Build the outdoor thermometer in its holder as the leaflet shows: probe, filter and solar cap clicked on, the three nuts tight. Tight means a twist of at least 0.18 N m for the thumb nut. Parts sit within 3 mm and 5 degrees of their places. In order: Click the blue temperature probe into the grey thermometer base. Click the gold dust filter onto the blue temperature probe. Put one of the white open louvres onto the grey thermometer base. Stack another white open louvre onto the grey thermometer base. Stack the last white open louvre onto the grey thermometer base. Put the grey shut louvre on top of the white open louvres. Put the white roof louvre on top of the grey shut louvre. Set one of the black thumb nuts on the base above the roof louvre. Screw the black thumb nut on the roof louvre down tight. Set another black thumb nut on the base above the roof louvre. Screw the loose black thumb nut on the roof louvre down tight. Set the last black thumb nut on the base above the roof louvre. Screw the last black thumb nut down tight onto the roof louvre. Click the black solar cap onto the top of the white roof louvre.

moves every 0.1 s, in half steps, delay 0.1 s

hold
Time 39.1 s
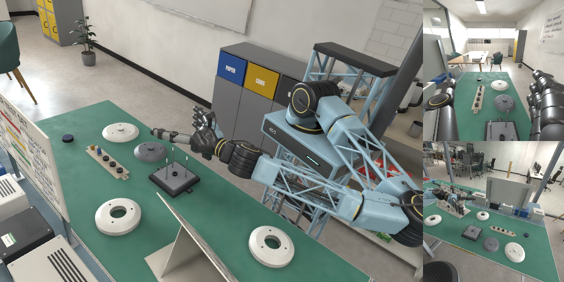C535 R489633460427506568568506573152t500408676i530590678m500590678r470590678e650637378

Re502492498
Re500480496
Re496472496
hold
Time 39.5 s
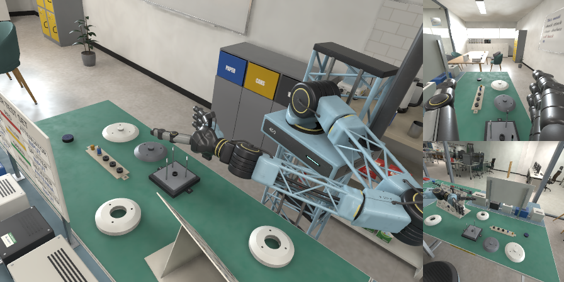C535 R489633460427506568568505573152t500408676i530590678m500590678r470590678e650633378

Re500488498
hold
hold
hold
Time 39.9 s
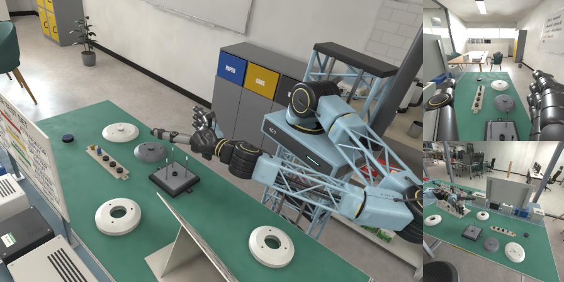C535 R489633460427506568568505573152t500408676i530590678m500590678r470590678e650632377

B496500493
B488500478
R500498504 B479501462
B474501453
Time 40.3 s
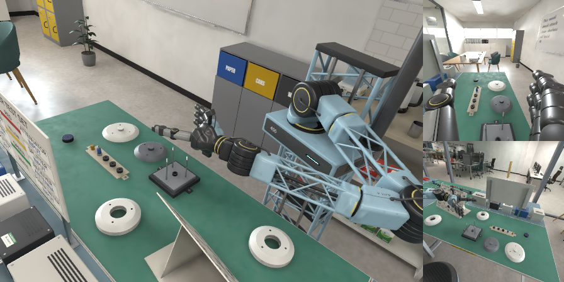C535 R491633471431506572572505569152t500408676i530590678m500590678r470590678e646632378

R500500504 B474501454
B479501462
B488500478
hold
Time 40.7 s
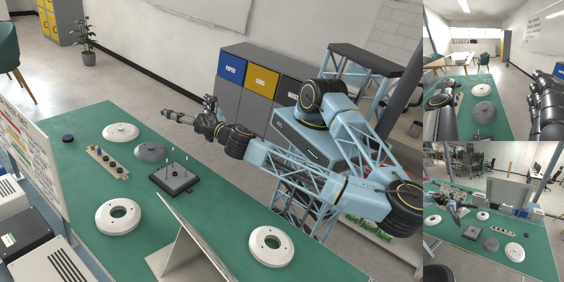C535 R496633491439506579579506561152t500408676i530590678m500590678r470590678e639632381

R500500496
R500500498
R500500500
hold
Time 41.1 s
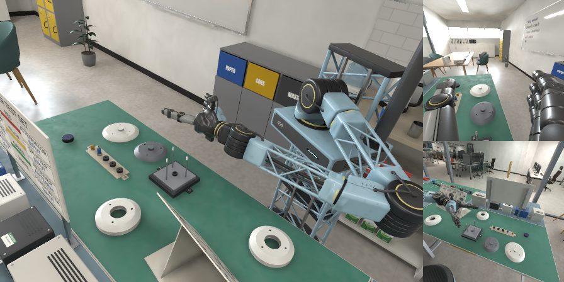C535 R496633490439506579579505561152t500408676i530590678m500590678r470590678e640632381

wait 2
R500498500
R500490500e500490500
R500476502e500476500
R500462502e500460500
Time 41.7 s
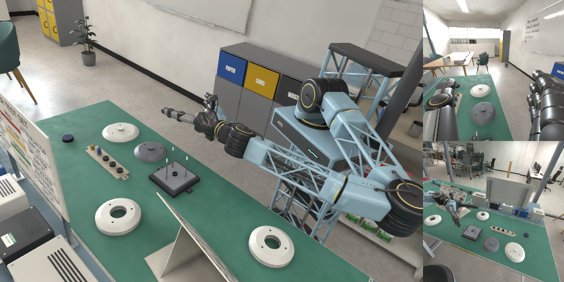C535 R496630490439506579579505561152t500408676i530590678m500590678r470590678e640629381

R500450500e500452500
R500446500e500448498
R500456500e500458500
R500460502e500460500
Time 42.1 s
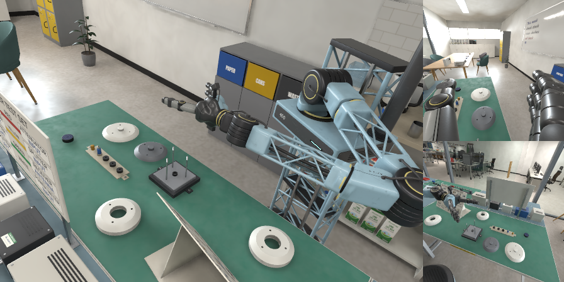C535 R496620490439507579579505561152t500408676i530590678m500590678r470590678e640619381

R500460500e500460500
R500464500e500464500
R500466500e498470502
R500468502e500470502
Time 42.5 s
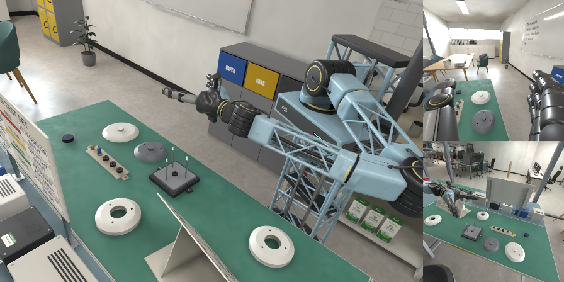C535 R496612490439507579579505560152t500408676i530590678m500590678r470590678e640611381

R500480502e500476502
hold
hold
hold
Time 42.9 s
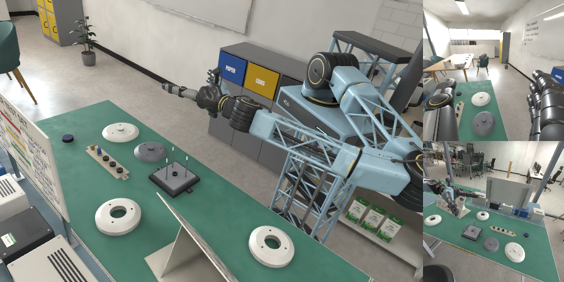C535 R496609490439506579579505561152t500408676i530590678m500590678r470590678e640608381

hold
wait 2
R498498500
R496500500500500498500
R494502500502500496500
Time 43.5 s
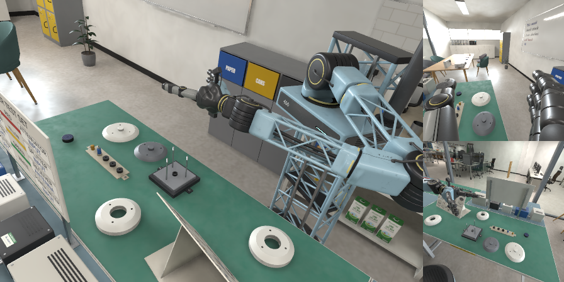C535 R495609490439507579579505561152t500408676i530590678m500590678r470590678e639607381

R494502500502498496500
R492502501504498494500
R488502501503498492500
R486504499503498492500
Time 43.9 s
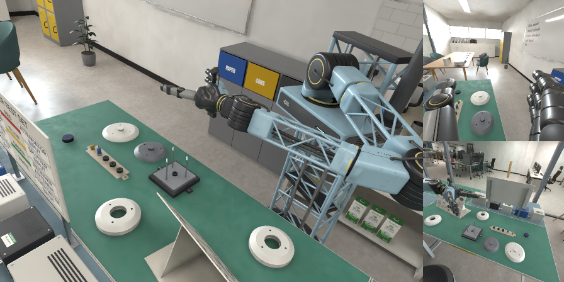C535 R493610490439508579579500561152t500408676i530590678m500590678r470590678e637605380

R484504499503496490500
R482504501505496488500
R480506504505496488500
R478506502507496487500
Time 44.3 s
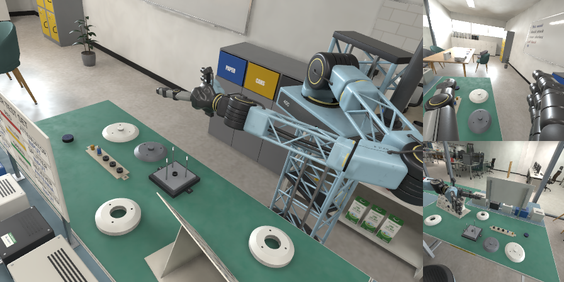C535 R489611491438510577577491563152t500408676i530590678m500590678r470590678e633599379

R478504500507494485500e476478498
R474506500507494483500
R472506500507494483500
R470506500507492483500
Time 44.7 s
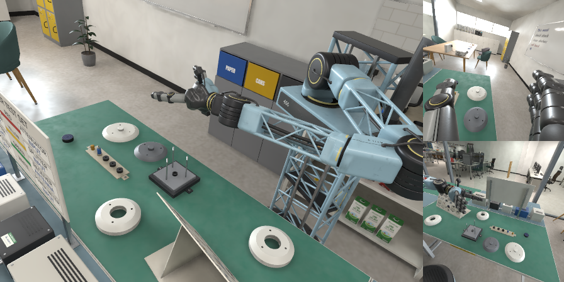C535 R484612490436513576573478565152t500408676i530590678m500590678r470590678e627594379

R470506500507492481500
R466506501509492481500
R464506501508490479500
R462506499508488479500
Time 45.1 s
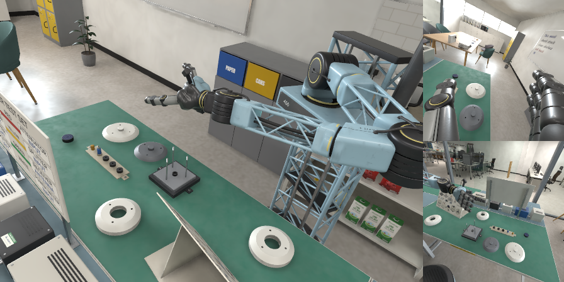C535 R476614490434518573564463568152t500408676i530590678m500590678r470590678e619584379

R462504501509488481500e458460505
R458502499511488481500e460462505
R456502499510486479500e453454510
R456500501510486479500e453444512
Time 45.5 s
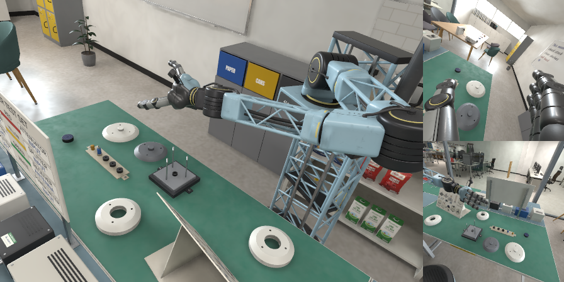C535 R467615490431523568551449569152t500408676i530590678m500590678r470590678e609575380

R454498501511484481500e453442514
R454498501511484481500
R452494502511484481500
R450490502511482481500
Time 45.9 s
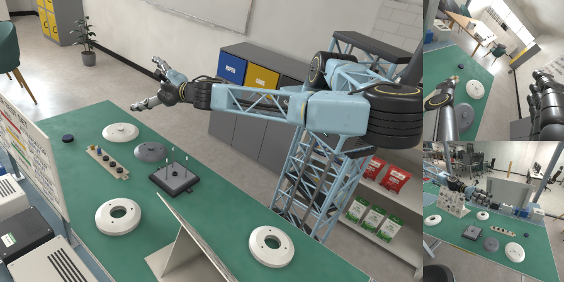C535 R457614490427528563535436569152t500408676i530590678m500590678r470590678e599564383

R450488504513480483500
R448484504513480483500e452434530
R446482504513480485500e449430536
R446476506513480487500
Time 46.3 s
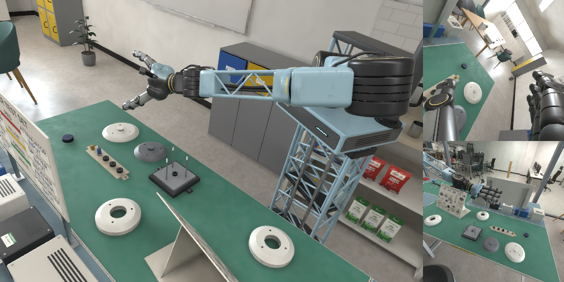C535 R445611491423532555516426565152t500408676i530590678m500590678r470590678e588550390

R446472508513478489500
R446470508513478489500e453434546
R447468512515478491500e454432550
R447464516516480493500e454434554
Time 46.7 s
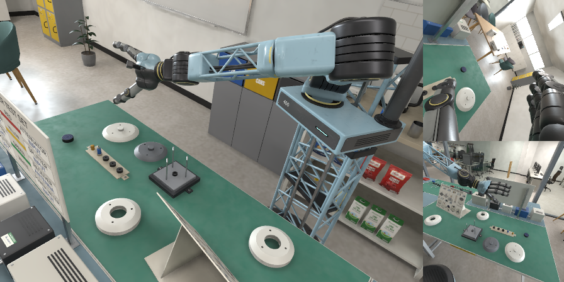C535 R433605492418533546499418557152t500408676i530590678m500590678r470590678e577537399

R449464518514482493500
R453468522512482493500
R456472525508484493500e459434565
R460480527504488494500e459434571
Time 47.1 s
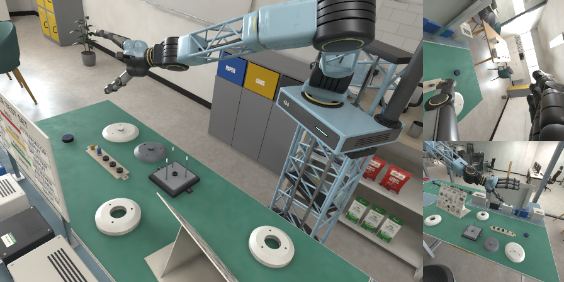C535 R422598497414533539488413548152t500408676i530590678m500590678r470590678e568525411

R464488531502492494500e461440571
R470500528497496492500
R478512528491500491500
R484522525485504489500
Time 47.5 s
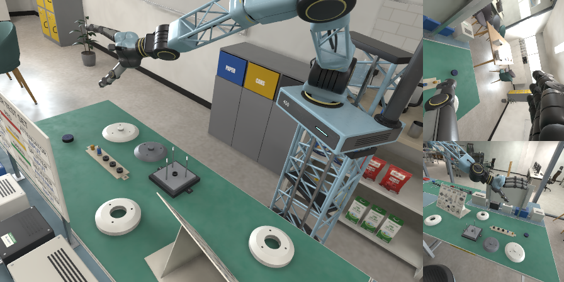C535 R416598503415539536482415549152t500408676i530590678m500590678r470590678e560514425

R488528523481506489500
R491530519479508490500
R497532512479510488500
R499530508477510488500
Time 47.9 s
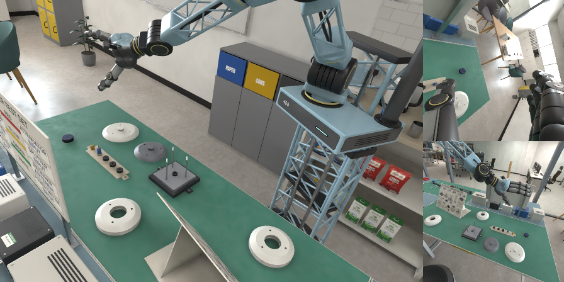C535 R414605507421550535479424562152t500408676i530590678m500590678r470590678e554507438

R500526506477510488500
R500520504477512490500
R502514500477512490500
R502508496477510490500
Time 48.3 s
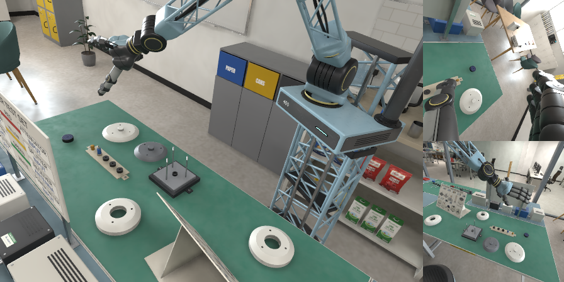C535 R414611508428562532480437575152t500408676i530590678m500590678r470590678e551501451

R500502498479510492500
R500496498479510492500
R499490492479508492500
R502484494481508493500e503470564
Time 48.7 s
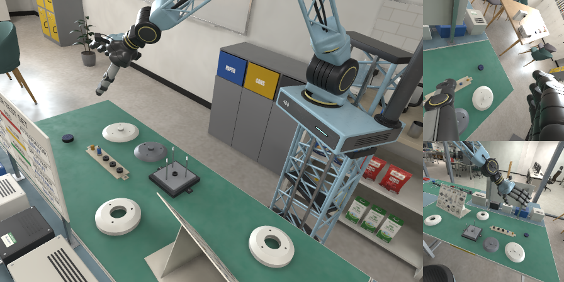C535 R414611507434570527483451586152t500408676i530590678m500590678r470590678e551495463

R502480496483508493500
R502476494483508493500
R502472494484508495500
R502466494484506495500e512476551
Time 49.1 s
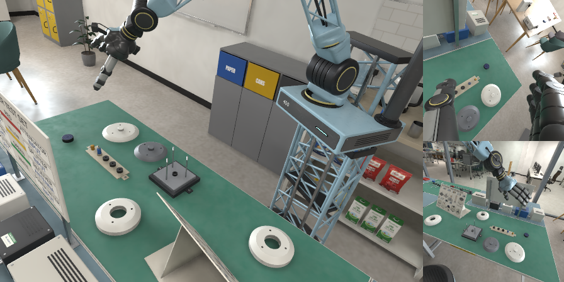C535 R414606505439576523487462592152t500408676i530590678m500590678r470590678e552490473

R504466494486506495500e514478553
R504462498486506497500e516480547
R504462496488506497500e515480543
R504458494488506497500e515482539
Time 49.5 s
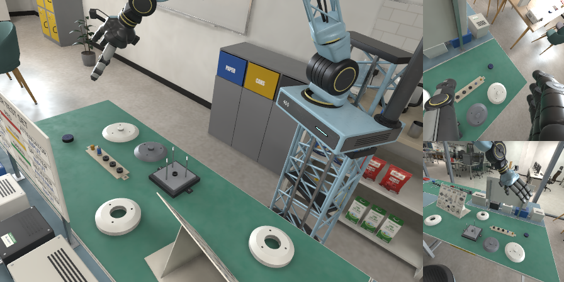C535 R415598504442579518491472596152t500408676i530590678m500590678r470590678e556485483

R504458496488506497500e517484535
R506458498490506499500e519484533
R506458498490504499500e518484531
R506456498492504499500e518486529
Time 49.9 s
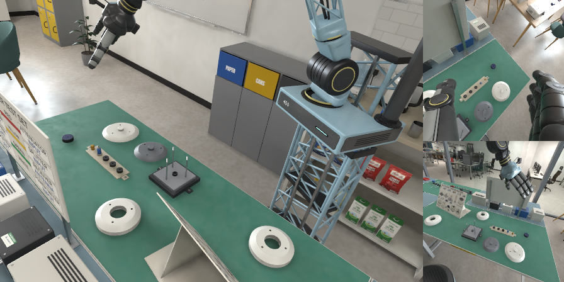C535 R416589503443581514495480598152t500408676i530590678m500590678r470590678e560482489

R506458500492504499500e516488527
R506460500492504499500e516488525
R508460499492504499500e516490521
R506462498494504498500e515490519
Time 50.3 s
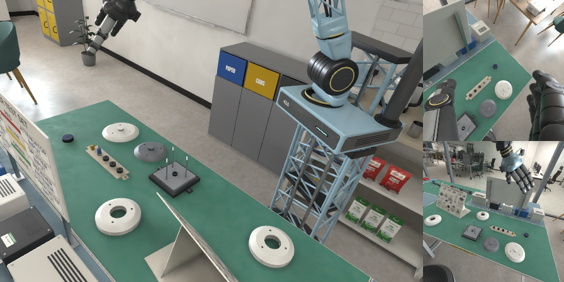C535 R418580503445583511498486599152t500408676i530590678m500590678r470590678e563479494

R508464497494504498500e515490519
R508466499e515492515
R506468502496502500500e515492513
R506470500496502500500e513492513
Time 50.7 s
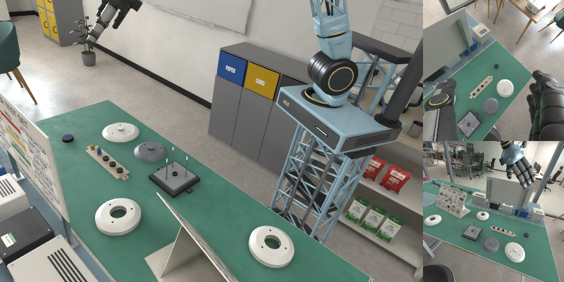C535 R419572502445583509501490599152t500408676i530590678m500590678r470590678e567477498

R506472500496502500500e511494511
R506476500496502498500e511496509
R506478500e509496507
R504480500498502500500e509496507
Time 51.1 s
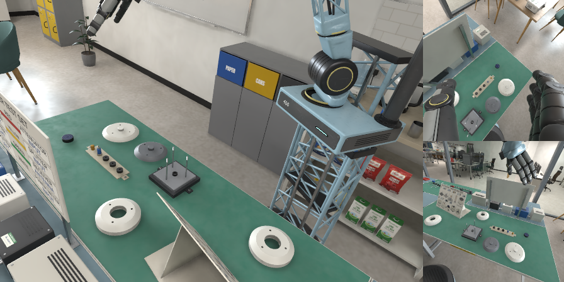C535 R421567502446584508502492600152t500408676i530590678m500590678r470590678e569476500

R504484500e508496505
R504488502e506498506
R504490500498502500500
R502494500
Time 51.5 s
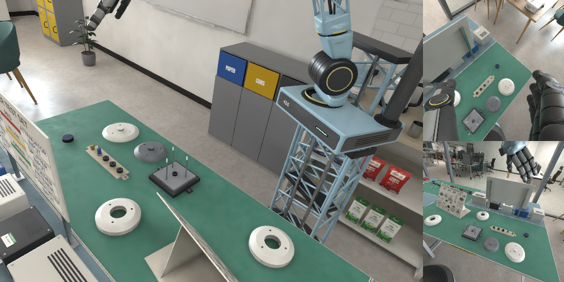C535 R421564502446583508504493600152t500408676i530590678m500590678r470590678e571475501

R500496498
hold
R500500500
hold
hold
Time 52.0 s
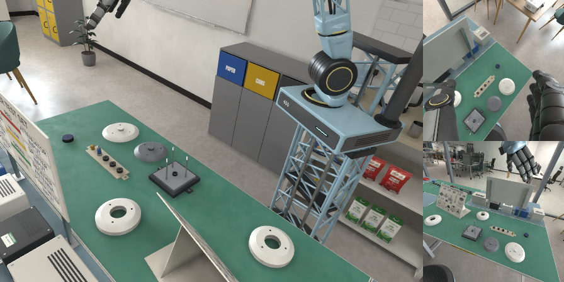C535 R421564502446584508504494600152t500408676i530590678m500590678r470590678e571475501

hold
R500504500
R500510500e498510500
R500516500e500518500
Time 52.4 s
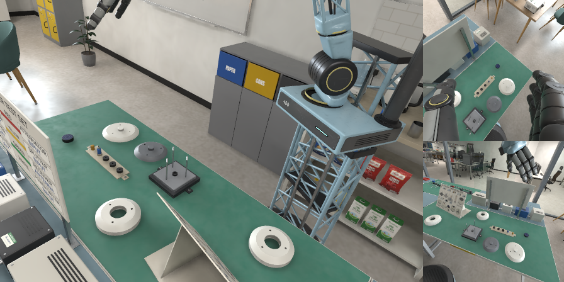C535 R421565502445584508504494600152t500408676i530590678m500590678r470590678e571476501

R500524500e500526500
R500528500e500530500
R500534500e500536500
R500540500e500540500
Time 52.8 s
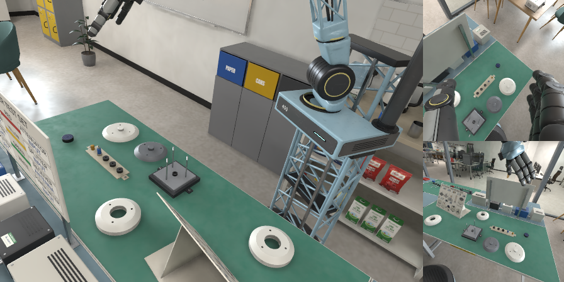C535 R421571502446584508504494600152t500408676i530590678m500590678r470590678e571482501

R500546500e498542500
R500552500e498542500
R500548500e498542500
R502544500e500542500
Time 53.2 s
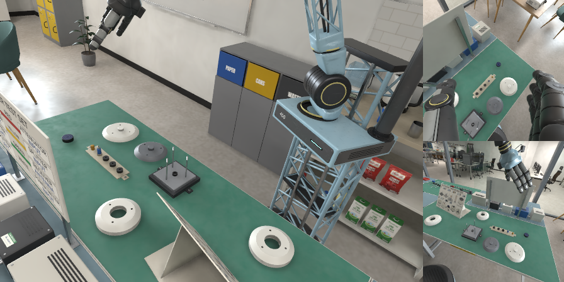C535 R421582502445583508504494600152t500408676i530590678m500590678r470590678e570492501

R502540500e500542500
R502540500e500542500
R500540500e500542500
R500542500e500542500
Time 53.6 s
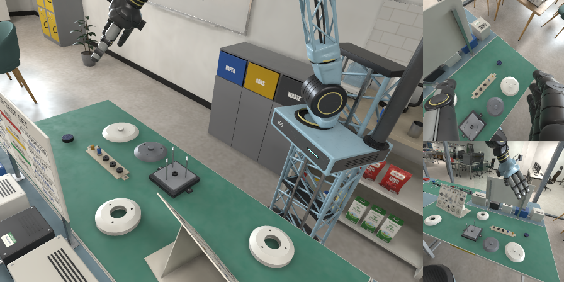C535 R421591502445584508504494600152t500408676i530590678m500590678r470590678e571501501

R500542500e498542500
R500540500e500542500
R500542500e500542500
R500544500e498542500
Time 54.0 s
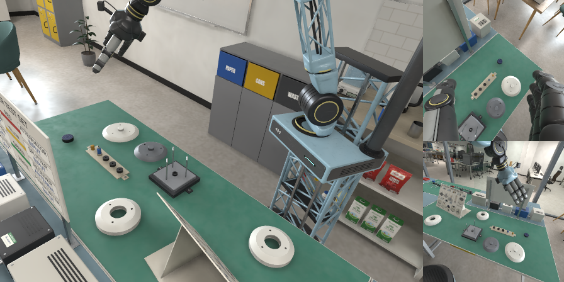C535 R421600502445583508504494600152t500408676i530590678m500590678r470590678e571510501

R500542500e500542500
R500540500e500542500
R502540500e500542500
R500542500e500542500
